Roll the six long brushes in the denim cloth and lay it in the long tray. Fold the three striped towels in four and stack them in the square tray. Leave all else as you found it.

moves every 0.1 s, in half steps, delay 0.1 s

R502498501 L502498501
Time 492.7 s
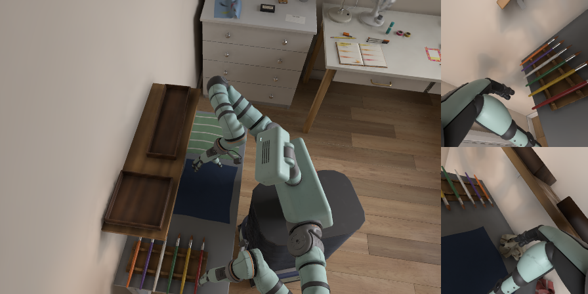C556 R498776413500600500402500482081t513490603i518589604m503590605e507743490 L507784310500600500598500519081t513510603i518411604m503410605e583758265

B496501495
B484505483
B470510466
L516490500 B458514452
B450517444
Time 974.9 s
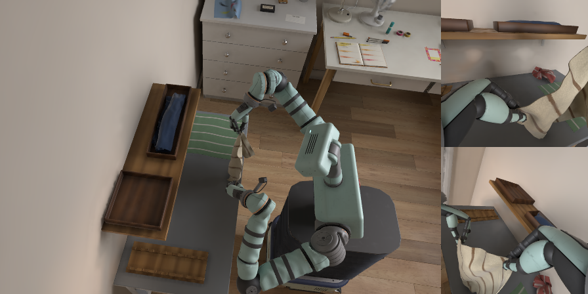C556 R527742433506597477405498468000t512532605i514542605m503539606e571746503 L525778396512571570599494490000t513467606i517459605m506460606e537797309

R528524511500522491500 L516472479473504499500
R526526510500522491500 L515470481474504497500
R525526509500520491500 L517468482473506499500
R525528509501520489500 L519468483473506499500
R527528508501522489500 L518468485472506496500
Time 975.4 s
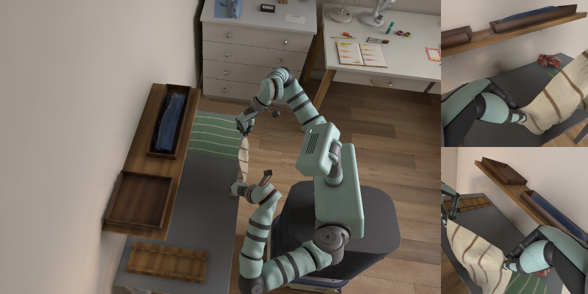C556 R534750436509597476401506488000t513532605i514543605m503539606e578745508 L529772390515586549599490488000t513467606i517459605m506460606e536775305

R527530508500520491500 L518466485472506496500
R526530507502520492500 L518466485473504499500e509438509
R526528507502520492500 L518468485475504500500e510444510
R519522506501516494500 L514474487479504500500
R516514504500512496500 L510480490485504498500
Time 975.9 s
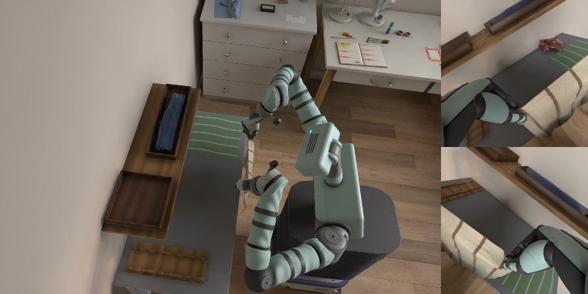C556 R540759439512596475401515508000t513532605i514543605m503539606e583744511 L534764385519595526598484487000t513467606i517459605m506460606e539755306

R510506503500506496500 L507488495
hold
hold
L499496497
hold
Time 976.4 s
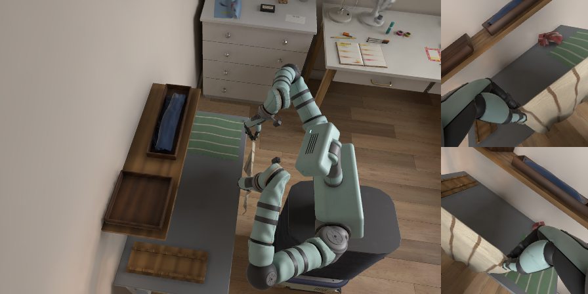C556 R542762439514596474402518513000t513532605i514543605m503539606e585744512 L535762384520596519597482486000t513467606i517459605m506460606e541750307

hold
hold
hold
hold
hold
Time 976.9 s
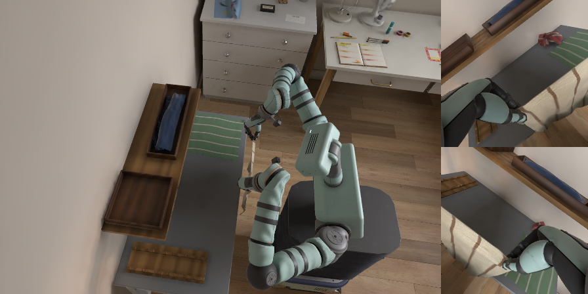C556 R542762439514596474402518513000t513532605i514543605m503539606e585744512 L535761384520596519597482486000t513467606i517459605m506460606e541750307

hold
hold
hold
hold
hold
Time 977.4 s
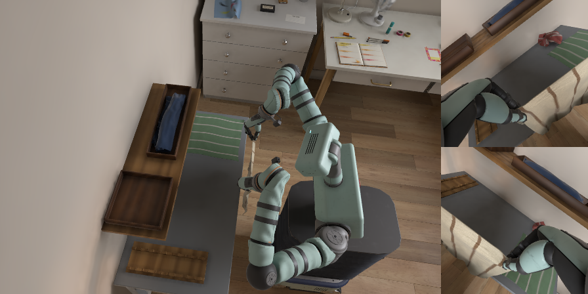C556 R542762439514596474402518513000t513532605i514543605m503539606e585744512 L535761384520596519597482486000t513467606i517459605m506460606e541750307

hold
hold
hold
hold
hold
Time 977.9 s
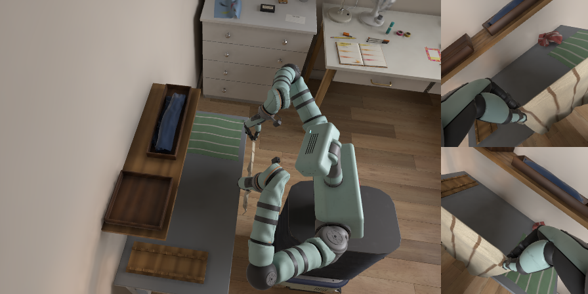C556 R542762439514596474402518513000t513532605i514543605m503539606e585744512 L535761384520596519597482486000t513467606i517459605m506460606e541750307

hold
hold
hold
hold
hold
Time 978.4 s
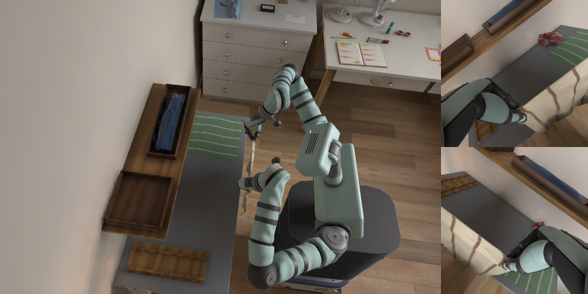C556 R542762439514596474402518513000t513532605i514543605m503539606e585744512 L535761384520596519597482486000t513467606i517459605m506460606e541750307

hold
hold
hold
hold
hold
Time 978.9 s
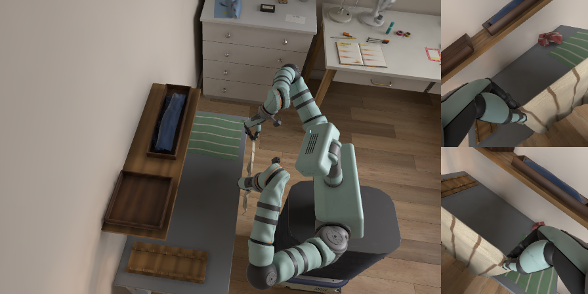C556 R542762439514596474402518513000t513532605i514543605m503539606e585744512 L535761384520596519597482486000t513467606i517459605m506460606e541750307

R500508500 L501510498500500500500e501504494
R501522498501500498500 L501524498499500497500e504504489
R501536498500500496500 L501538498
R501548498498500495500 L500550500500500496500
R498554499500500496500 L497556501498500495500
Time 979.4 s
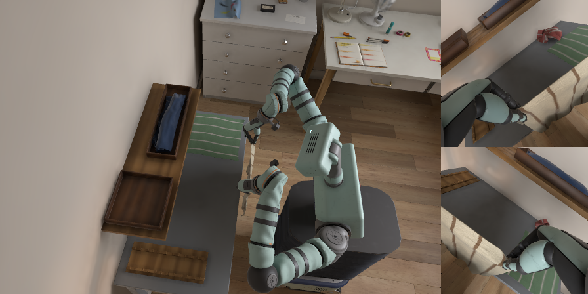C556 R542768439516595473403520514000t513532605i514543605m503539606e584746513 L535768384521596518597481487000t513467606i517459605m506460606e541751305

R496554500500500496500 L496556500498500495500
R490552501498500495500 L491554500500500496500e486554497
R485550503 L486552501502500497500e484562500
R476548503498498499500 L477550504504500497500
R470546504497500501500 L470548504
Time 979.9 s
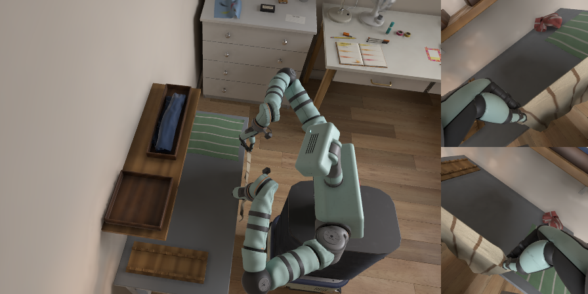C556 R539783439520594472404524514000t513532605i514543605m503539606e583752515 L532783384526595517596476487000t513467606i517459605m506460606e538762305

R468542505 L466544504504498500500
R466542504497500501500 L466542504
R465542506497500501500 L466542504
R464542507e482542499 L464542503504500500500e496564507
R463540505496500503500 L464542503e499568506
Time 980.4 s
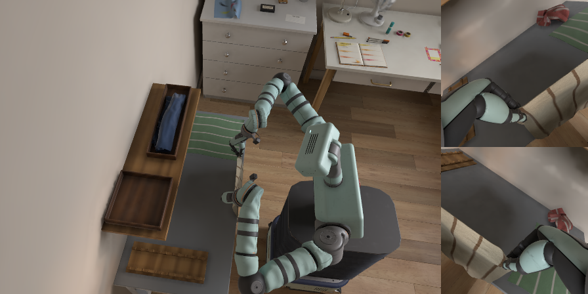C556 R530796440520593470404525514000t513532605i514543605m503539606e580760516 L522796386527594520596476487000t513467606i517459605m506460606e536775305

R463542505 L464542503504498500500e501562507
R465540506 L466542504
R463540505497502501500 L464542503503498502500
R460538505496502503500 L460538503503498502500
R457534508496500503500 L459532505506500501500
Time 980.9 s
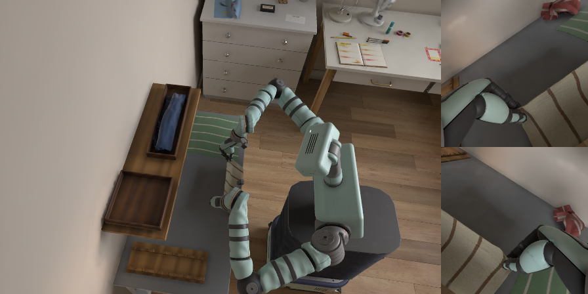C556 R519807441519592467404525514000t513532605i514543605m503539606e576770515 L512808387527594523596476487000t513467606i517459605m506460606e537790307

R452526508496500503500 L454526504506498501500
R450520509497502505500 L451522505507498504500e504546523
R448518508497502505500 L449518506507498504500e503544524
R447516509495500504500 L447516505508498502500
R447514509495500504500 L447514505508498502500
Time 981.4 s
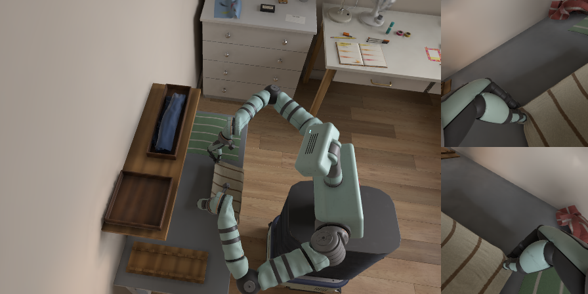C556 R506814443517591463404523513000t513532605i514543605m503539606e572777513 L498815389526592528596477487000t513467606i517459605m506460606e537800311

R445512508496502507500 L447512505507498504500
R445510508496502507500 L447510505506498506500
R445508508497500505500 L445508504506498506500
R445506508499500506500 L445506504506498506500
R445506508499502506500 L445504504506498506500
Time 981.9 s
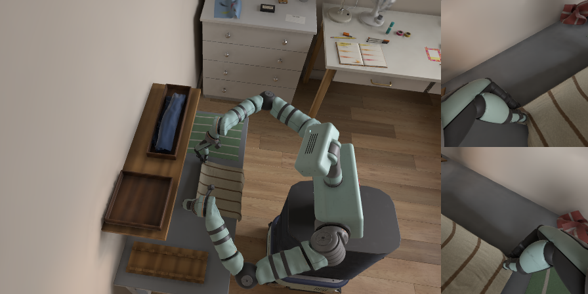C556 R490818446513591460403520513000t513532605i514543605m503539606e566782508 L483818391524591533597480486000t513467606i517459605m506460606e536804318

R447506509499502506500 L445504504506498506500
R450504509499500506500 L449504506506498506500
R457502508499500506500 L459502505504498505500
R468500505 L470500501504498505500
R485498503 L485498498
